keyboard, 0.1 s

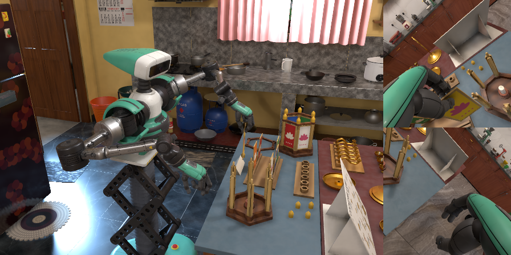R 3 700 1028, 0 100 0, 100 0 -5, 34, tips 15 22 124, 24 71 125, 6 72 125, -10 40 66, -21 39 60. L 236 663 1475, 4 100 -2, -94 5 33, 0, tips 16 -43 123, 21 -58 125, 5 -56 123, -10 -40 66, -22 -39 59. Base. Camera 1031, -1 40 92, 100 2 0

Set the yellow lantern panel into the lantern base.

L> a9 r10 s19 q1
